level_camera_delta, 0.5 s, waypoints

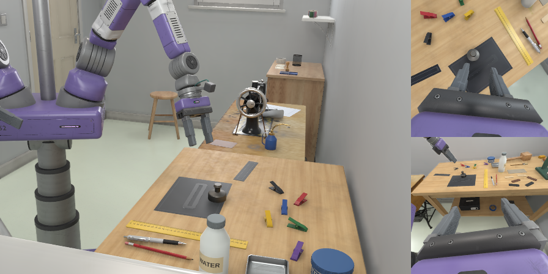R -508 331 1023, 90 40 -16, -13 -10 -99, 94. L 1 383 1119, 26 88 -41, -85 0 -53, 46. Camera 1389, 1 32 95, 100 -4 0

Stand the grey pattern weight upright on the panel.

done
